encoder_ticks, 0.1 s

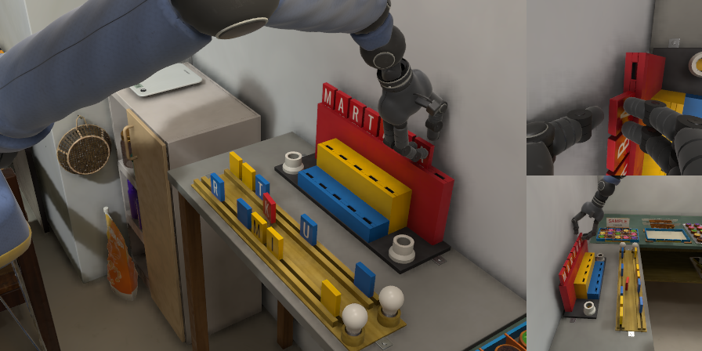R joints -16 125 4 108 -44 3 -38, 770 -654 217, 50 -13 -86, -82 23 -52, 21, tips 0 -24 177, 15 20 177, -15 20 177. Torso joints 570. Camera -241 -1166 841, 61 57 -54, 68 -73 0
1867,3467,2097,3280,1552,2083,1612,21,0,-24,177,15,20,177,-15,20,177,570

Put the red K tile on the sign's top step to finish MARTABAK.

1893,3471,2109,3305,1515,2095,1707,23,0,-24,176,15,21,178,-15,21,178,570
